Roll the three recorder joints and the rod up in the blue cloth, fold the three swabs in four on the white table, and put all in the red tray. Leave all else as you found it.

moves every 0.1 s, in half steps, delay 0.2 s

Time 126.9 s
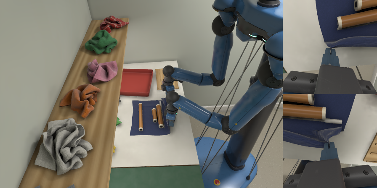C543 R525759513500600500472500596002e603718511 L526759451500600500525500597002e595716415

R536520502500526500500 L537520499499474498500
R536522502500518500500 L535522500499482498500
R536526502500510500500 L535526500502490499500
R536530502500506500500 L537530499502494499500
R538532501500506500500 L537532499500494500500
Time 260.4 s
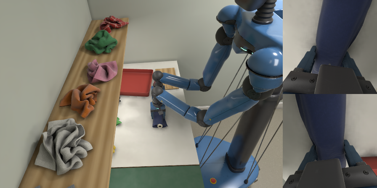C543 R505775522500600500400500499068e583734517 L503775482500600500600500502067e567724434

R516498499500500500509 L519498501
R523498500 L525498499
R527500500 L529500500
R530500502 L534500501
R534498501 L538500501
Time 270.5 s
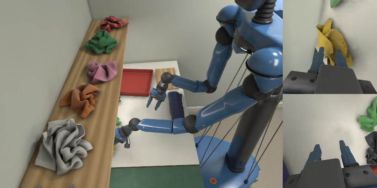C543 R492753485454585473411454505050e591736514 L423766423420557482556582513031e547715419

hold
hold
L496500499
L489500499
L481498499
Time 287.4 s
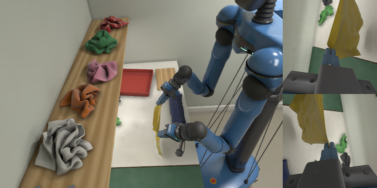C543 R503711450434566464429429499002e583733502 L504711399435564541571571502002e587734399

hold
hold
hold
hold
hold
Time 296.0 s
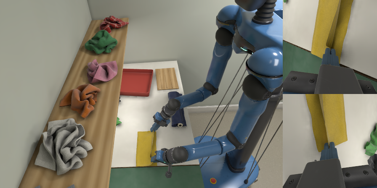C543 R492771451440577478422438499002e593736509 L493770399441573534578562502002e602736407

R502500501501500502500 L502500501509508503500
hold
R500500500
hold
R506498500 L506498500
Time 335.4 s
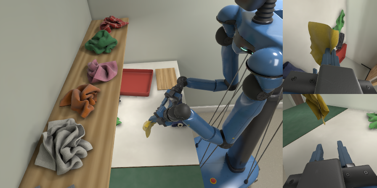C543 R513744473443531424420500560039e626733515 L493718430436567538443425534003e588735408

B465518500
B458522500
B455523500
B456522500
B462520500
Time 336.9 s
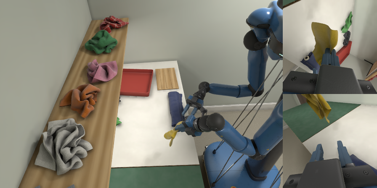C543 R546744456443531424420500560039e659733498 L527718413436567538443425534003e621735391

hold
hold
hold
hold
hold
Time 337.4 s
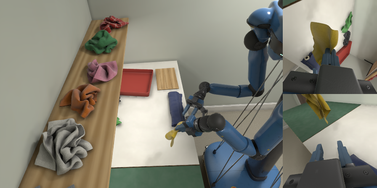C543 R546744456443531424420500560039e660733498 L527718413436567538443425534003e622735391

hold
hold
hold
hold
hold
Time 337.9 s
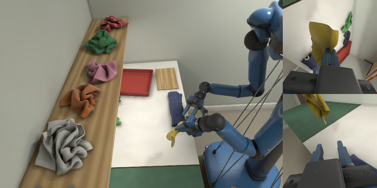C543 R546744456443531424420500560039e660733498 L527718413436567538443425534003e622735391

hold
hold
hold
hold
hold
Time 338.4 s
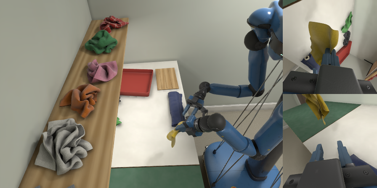C543 R546744456443531424420500560039e660733498 L527718413436567538443425534003e622735391

hold
hold
hold
hold
hold
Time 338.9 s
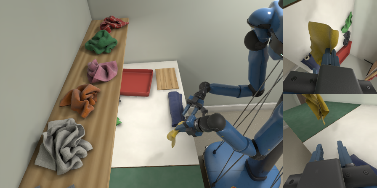C543 R546744456443531424420500560039e660733498 L527718413436567538443425534003e622735391

hold
hold
hold
hold
hold
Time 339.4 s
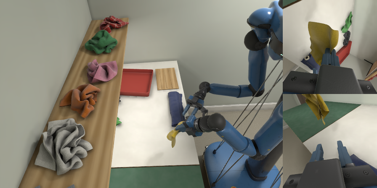C543 R546744456443531424420500560039e660733498 L527718413436567538443425534003e622735391

R495500489498498501500
R486500475497496503497
R475500457497494503500
R465500444498494501500
R460500435498494501500
R459498431497494503496
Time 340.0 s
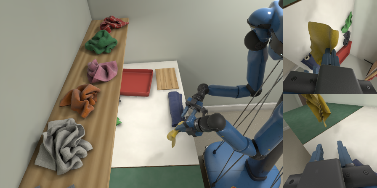C543 R542744449445529422418500558036e652735500 L527718413436567538443425534003e622735391

R461498432497494503500
R465500439496494501500
R474500454496496501500
R483500470499496502500
R492500486
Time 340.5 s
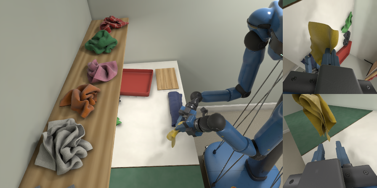C543 R532744432448526418415500553032e640736500 L527718413436567538443425534003e622735391

R498498499500498500497
R501498502500500500497
hold
hold
hold
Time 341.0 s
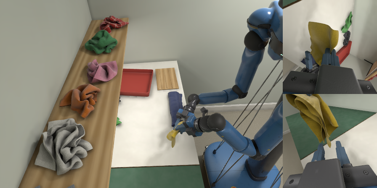C543 R529744428450524417414500552032e636736499 L527718413436567538443425534003e622735391

R500500500
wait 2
R492504488
R484510473
R482510468
R483510472
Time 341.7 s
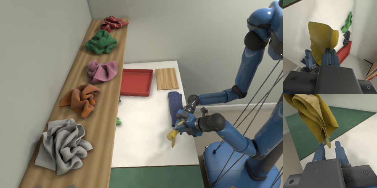C543 R528745427450524417414500552029e635736499 L527718413436567538443425534003e622735391

R491506482
hold
hold
R501498502500500500483
hold
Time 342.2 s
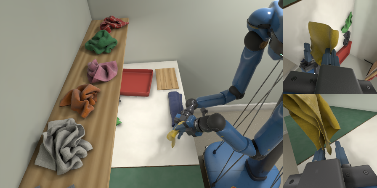C543 R525747421450525417414500552029e630736497 L527718413436567538443425534003e622735391

hold
R500500500
hold
hold
R500500500500500500488
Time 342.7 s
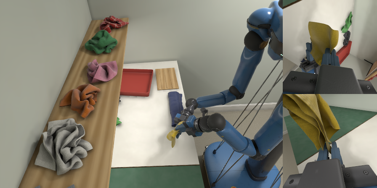C543 R525747421450525417414500552012e630736497 L527718413436567538443425534003e622735391

R501500502
R501498504
hold
hold
hold
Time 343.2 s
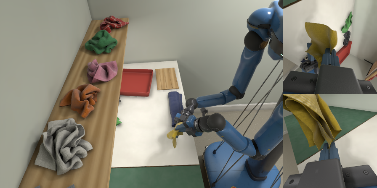C543 R525747422450525417414500552005e631736497 L527718413436567538443425534003e622735391

hold
hold
hold
hold
hold
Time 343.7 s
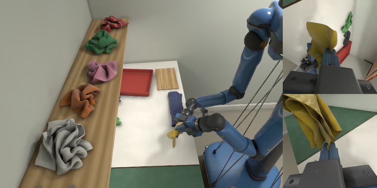C543 R526747422450525417414500552005e631736497 L527718413436567538443425534003e622735391

hold
hold
hold
hold
hold
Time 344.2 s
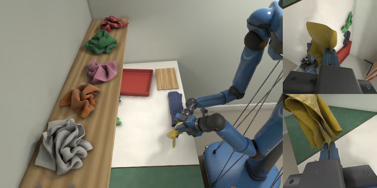C543 R526747422450525417414500552005e631736497 L527718413436567538443425534003e622735391

hold
hold
hold
hold
hold
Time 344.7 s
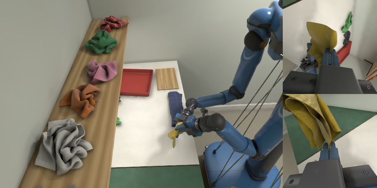C543 R526747422450525417414500552005e631736497 L527718413436567538443425534003e622735391

hold
hold
hold
hold
hold
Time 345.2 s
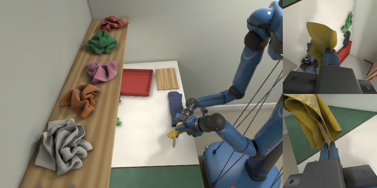C543 R526747422450525417414500552005e631736497 L527718413436567538443425534003e622735391

hold
hold
hold
hold
hold
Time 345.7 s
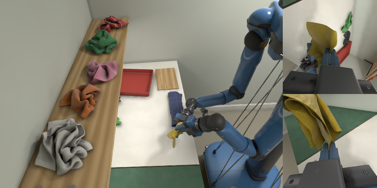C543 R526747422450525417414500552005e630736497 L527718413436567538443425534003e622735391

hold
hold
hold
hold
hold
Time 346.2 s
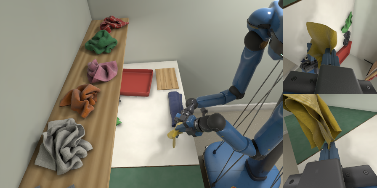C543 R526747422450525417414500552005e631736497 L527718413436567538443425534003e622735391

hold
hold
hold
hold
hold
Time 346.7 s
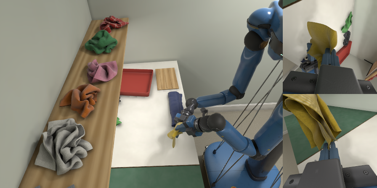C543 R526747422450525417414500552005e631736497 L527718413436567538443425534003e622735391

hold
hold
hold
hold
hold
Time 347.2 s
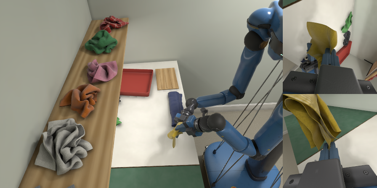C543 R526747422450525417414500552005e631736497 L527718413436567538443425534003e622735391

hold
hold
hold
hold
hold
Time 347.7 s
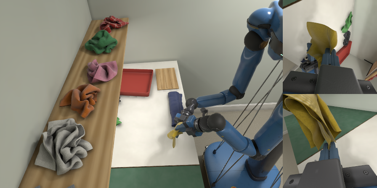C543 R526747422450525417414500552005e630736497 L527718413436567538443425534003e622735391

hold
hold
hold
hold
hold
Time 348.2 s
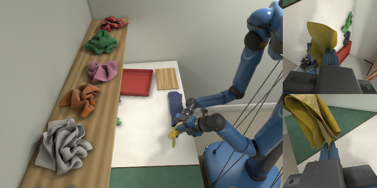C543 R526747422450525417414500552005e631736497 L527718413436567538443425534003e622735391

hold
hold
hold
hold
hold
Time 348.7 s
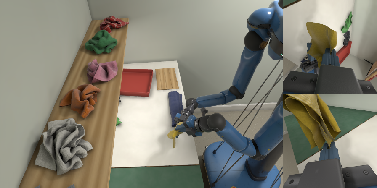C543 R526747422450525417414500552005e631736497 L527718413436567538443425534003e622735391

hold
hold
hold
hold
hold
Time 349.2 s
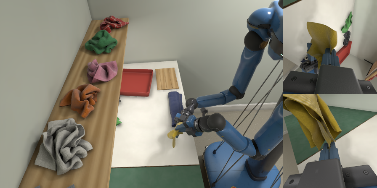C543 R526747422450525417414500552005e630736497 L527718413436567538443425534003e622735391

hold
hold
hold
hold
hold
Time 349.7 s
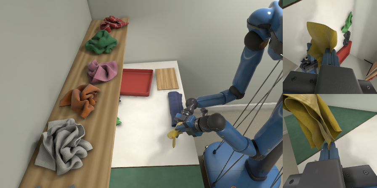C543 R526747422450525417414500552005e631736497 L527718413436567538443425534003e622735391

hold
hold
hold
hold
hold
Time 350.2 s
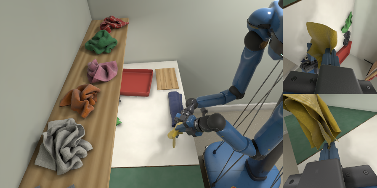C543 R526747422450525417414500552005e630736497 L527718413436567538443425534003e622735391

hold
hold
hold
hold
hold
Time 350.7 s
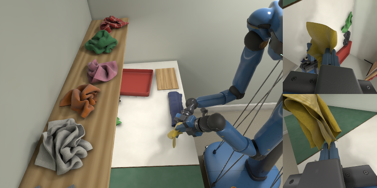C543 R526747422450525417414500552005e631736497 L527718413436567538443425534003e622735391

hold
hold
hold
hold
hold
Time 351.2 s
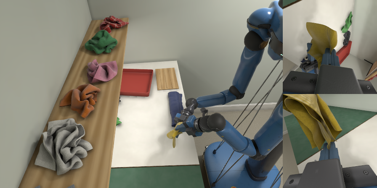C543 R526747422450525417414500552005e630736497 L527718413436567538443425534003e622735391

hold
hold
hold
hold
hold
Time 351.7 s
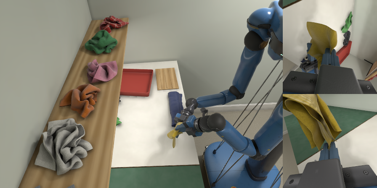C543 R526747422450525417414500552005e631736497 L527718413436567538443425534003e622735391

hold
hold
hold
hold
hold
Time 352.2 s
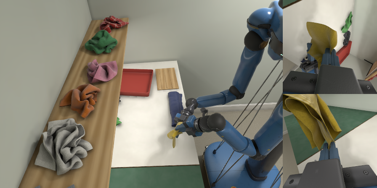C543 R526747422450525417414500552005e631736497 L527718413436567538443425534003e622735391

hold
hold
hold
hold
hold
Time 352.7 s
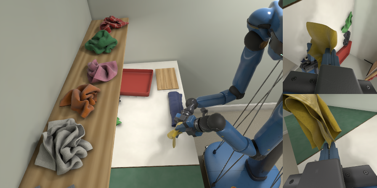C543 R526747422450525417414500552005e630736497 L527718413436567538443425534003e622735391

hold
hold
hold
hold
hold
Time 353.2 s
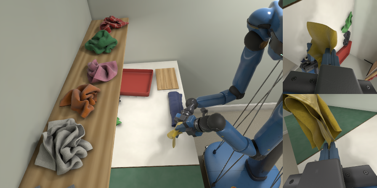C543 R526747422450525417414500552005e631736497 L527718413436567538443425534003e622735391

hold
hold
hold
hold
hold
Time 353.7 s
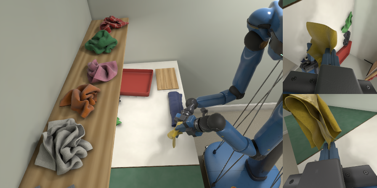C543 R526747422450525417414500552005e630736497 L527718413436567538443425534003e622735391

hold
R500500500501500502500
R499494502507502508500 L499500498
R498488507514504513500 L496500495
R495480512517504516500 L495502491
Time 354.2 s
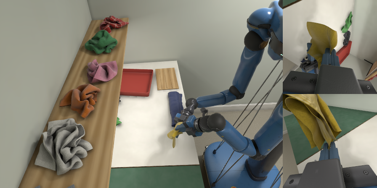C543 R525747422449525417415498552005e631736497 L527718413436567538443425534003e622735391

R492472517518504518500 L492504488
R491464519518504518500 L490504488
R489460520517504516500 L490504488
R489460520517504516500 L491502490
R489460518518506518500 L491502492
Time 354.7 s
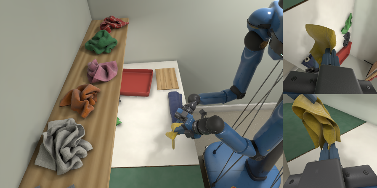C543 R524739426442529424418476553005e632736498 L525719410436567539443425534003e621735390

R489460514522506517500 L493500498498502501500
R489458512526504517500 L494498502496506501500
R488454510528504517500 L492498502497508503500
R488452510530506516500 L492498502497508503500
R489452512530506516500 L493496504496508501500
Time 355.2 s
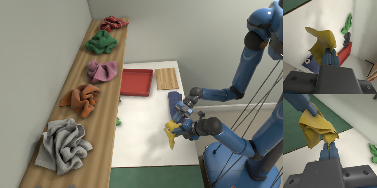C543 R521728430434535433426453549005e630736497 L523719409437567539445426537003e619734390

R489452512528506517500 L495496504496506501500
R489454512528506517500 L497496503497506503500
R488456510527504515500 L499496502497508503515
R488460510517502509500 L500494500
R488462510 L502494499498500501532
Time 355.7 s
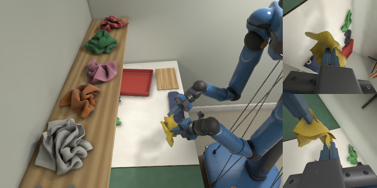C543 R517715434425540448438430536005e623735493 L521718410438567541449426543003e616734390

R487466512 L505494496
R489468512 L509494495500502500500
R491472511504502501500 L512494492495510506500
R493474511511502501500 L516494485489516512500
R493476511513502502500 L523496479487518514500
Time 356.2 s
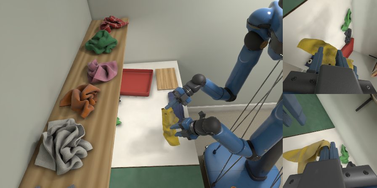C543 R514705437423541451440427532005e616734490 L522717409438567542451426546035e615733389

R494478508513502502500 L528496473487518514500
R494480508513502502500 L530496474487520514500
R494482508511502503500 L531496476487520514500
R496488507511502503500 L528498481486520515500
R499492504513502500500 L528500488486520517500
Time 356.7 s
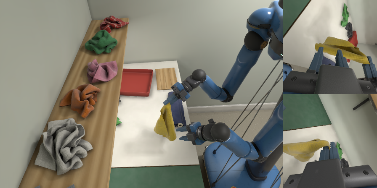C543 R512699439421545458442422524005e609731487 L529716403438563546471427562035e621735388

L524510497487518519500
L522522504486518523500
L522536510486520525500
L521548515486520525500
L520554517486518525500
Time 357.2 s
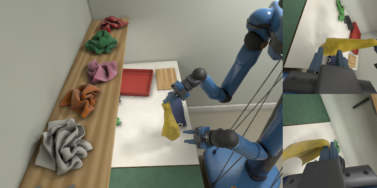C543 R512698440421547461443420520005e606730485 L536719401435558549497433574035e632736389

L517552516486518525500
L514540511486520525500
L508528506486518523500
L503514503492510515500
hold
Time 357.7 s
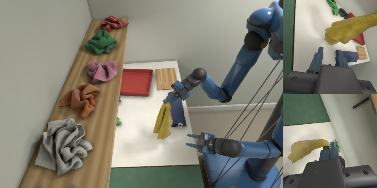C543 R512698440421547461443420520005e606730485 L541732405432548555526446580035e650735395

hold
hold
hold
hold
hold
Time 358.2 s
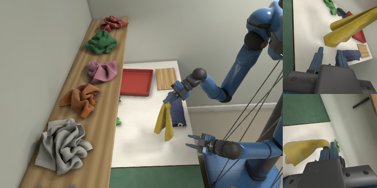C543 R512698440421547461443420520005e606730485 L541733405431547556530449580035e652735396

hold
hold
hold
hold
hold
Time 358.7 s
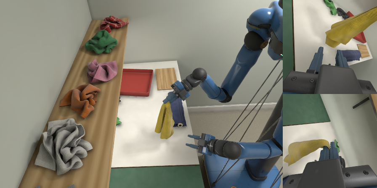C543 R512698440421547461443420520005e606730485 L541733405431547556530449580035e652735396

hold
hold
hold
hold
hold
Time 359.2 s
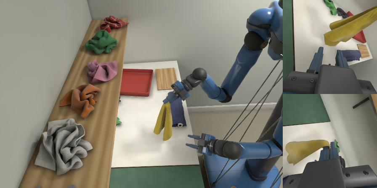C543 R512698440421547461443420520005e606730485 L541733405431547556530449580035e652735396

R500498500501500502500
hold
R500500500
hold
hold
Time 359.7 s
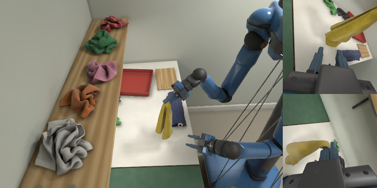C543 R512698440420547462444420520005e607730485 L541733405431547556530449580035e652735396

hold
hold
hold
hold
hold
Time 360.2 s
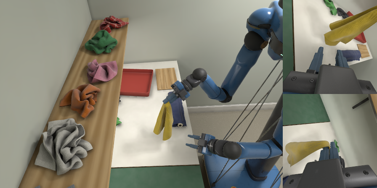C543 R512698440420547462443420520005e607730485 L541733405431547556530449580035e652735396

hold
hold
hold
hold
hold
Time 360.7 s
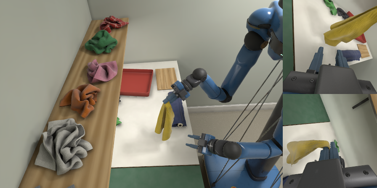C543 R512698440420547462443420520005e607730485 L541733405431547556530449580035e652735396

hold
hold
hold
hold
hold
